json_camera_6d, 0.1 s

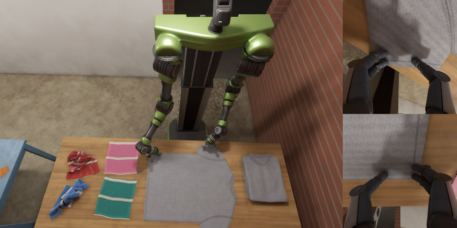R -143 341 1503, -1 45 89, -100 4 -3, 50, tips 0 -34 146, 12 33 147, -12 33 147. L 310 262 1547, 0 46 89, -86 45 -23, 50, tips 0 34 145, 12 -33 147, -12 -33 147. Base. Camera 2293, 0 -46 -89
{"right": {"position": [-0.143, 0.341, 1.503], "rotation": [0.046, 0.890, -0.454, -0.999, 0.038, -0.028], "gripper": 0.050, "thumb": [0.000, -0.034, 0.146], "index": [0.012, 0.033, 0.147], "middle": [-0.012, 0.033, 0.147]}, "left": {"position": [0.310, 0.262, 1.547], "rotation": [0.508, 0.766, -0.394, -0.861, 0.451, -0.234], "gripper": 0.050, "thumb": [0.000, 0.034, 0.145], "index": [0.012, -0.033, 0.147], "middle": [-0.012, -0.033, 0.147]}, "base": [0.000, 0.000, 0.000]}

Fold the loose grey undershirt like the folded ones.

{"right": {"position": [-0.143, 0.342, 1.504], "rotation": [0.046, 0.890, -0.453, -0.999, 0.038, -0.028], "gripper": 0.051, "thumb": [0.000, -0.035, 0.146], "index": [0.012, 0.033, 0.147], "middle": [-0.012, 0.033, 0.147]}, "left": {"position": [0.310, 0.262, 1.549], "rotation": [0.508, 0.767, -0.393, -0.861, 0.450, -0.236], "gripper": 0.051, "thumb": [0.000, 0.034, 0.145], "index": [0.012, -0.033, 0.147], "middle": [-0.012, -0.033, 0.147]}, "base": [0.000, 0.000, 0.000]}
